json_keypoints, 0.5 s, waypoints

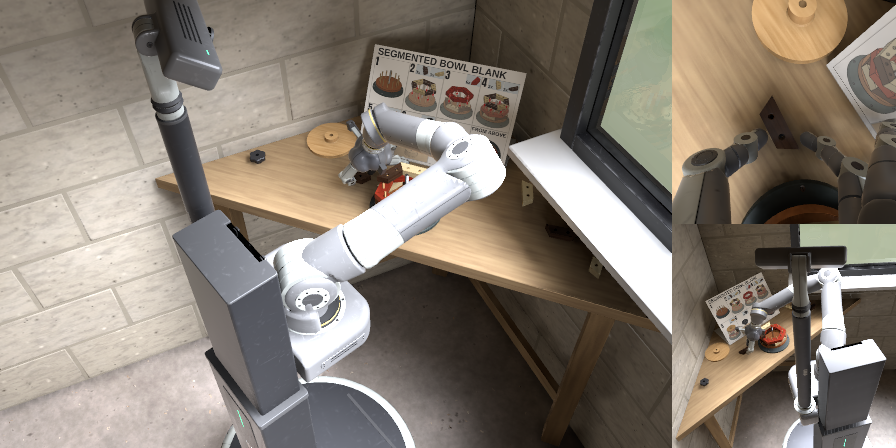R 476 348 25, 6 37 -93, 99 -10 3, 43, tips 0 -34 176, 30 122 160, 0 32 178, -30 124 157. Base. Camera -348 -732 1355, 37 55 -75, 79 -61 -6
{"arm": {"points": [468.9, 303.3, 136.5, 445.1, 350.7, 24.4, 507.4, 344.7, 26.2], "thumb": [0.0, -34.0, 175.5], "index": [30.3, 121.7, 159.8], "middle": [0.0, 31.9, 178.0], "ring": [-30.3, 124.4, 156.7]}, "base": [0.0, 0.0, 0.000]}

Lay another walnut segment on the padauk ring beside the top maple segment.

{"arm": {"points": [469.0, 303.1, 134.8, 458.9, 349.1, 23.0, 494.9, 345.6, 24.1], "thumb": [0.0, -19.4, 173.8], "index": [30.3, 122.2, 159.3], "middle": [0.0, 10.6, 174.2], "ring": [-30.3, 122.4, 158.7]}}
